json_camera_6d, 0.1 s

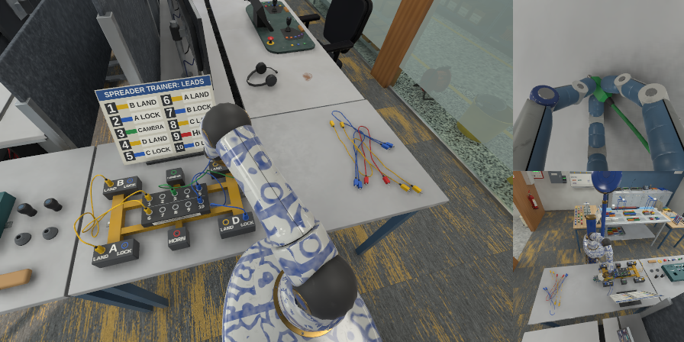R 38 29 923, 70 40 59, -71 43 56, 10, tips 0 -12 146, 13 4 145, -13 4 145. Base. Camera 1584, 0 -58 -81
{"arm": {"position": [0.038, 0.029, 0.923], "rotation": [0.027, 0.812, -0.583, -0.709, 0.426, 0.562], "gripper": 0.010, "thumb": [0.000, -0.012, 0.146], "index": [0.013, 0.004, 0.145], "middle": [-0.013, 0.004, 0.145]}, "base": [0.000, 0.000, 0.000]}

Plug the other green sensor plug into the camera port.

{"arm": {"position": [0.038, 0.030, 0.924], "rotation": [0.026, 0.812, -0.583, -0.710, 0.426, 0.561], "gripper": 0.000, "thumb": [0.000, -0.001, 0.140], "index": [-0.002, -0.001, 0.138], "middle": [0.002, -0.002, 0.138]}, "base": [0.000, 0.000, 0.000]}
